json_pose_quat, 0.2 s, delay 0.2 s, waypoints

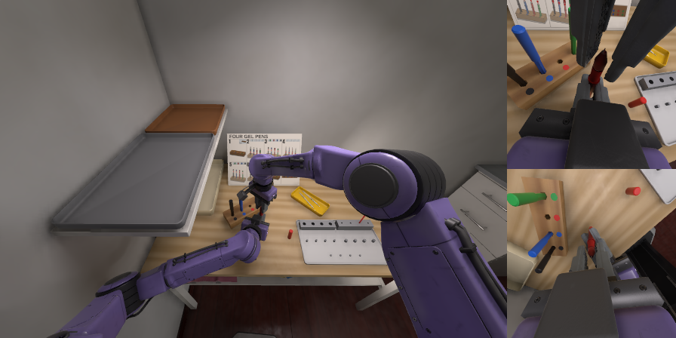R 544 2 943, 0 0 -100, -62 -79 0, 20. L 545 2 872, 84 -22 -50, -25 -97 0, 11. Base. Camera 135 6 1492, 76 5 -65, 7 -100 0
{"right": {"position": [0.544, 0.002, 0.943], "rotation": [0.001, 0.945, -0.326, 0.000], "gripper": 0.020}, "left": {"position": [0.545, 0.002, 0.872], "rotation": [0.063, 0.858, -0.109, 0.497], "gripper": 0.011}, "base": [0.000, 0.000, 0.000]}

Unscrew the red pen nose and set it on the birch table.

{"right": {"position": [0.543, 0.003, 0.942], "rotation": [0.001, 0.946, -0.325, 0.000], "gripper": 0.000}, "left": {"position": [0.546, 0.002, 0.872], "rotation": [0.062, 0.859, -0.107, 0.497], "gripper": 0.000}}
